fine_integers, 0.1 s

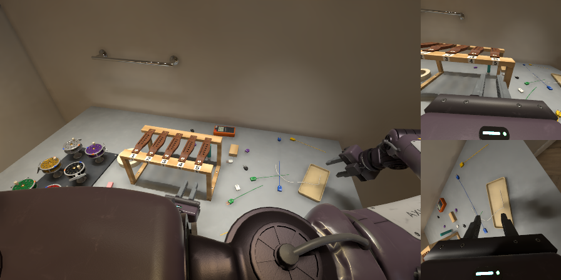R 459 -679 137, 53 18 -83, -65 -54 -53, 45. L 447 -147 138, 93 -36 -8, -36 -93 0, 24. Base. Camera 11 -161 701, 76 -9 -64, -12 -99 0
45891,-67941,13662,-23756,11928,-5669,4546,44655,-14721,13820,21092,-3869,19437,2400,0,0,0

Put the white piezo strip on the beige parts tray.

done
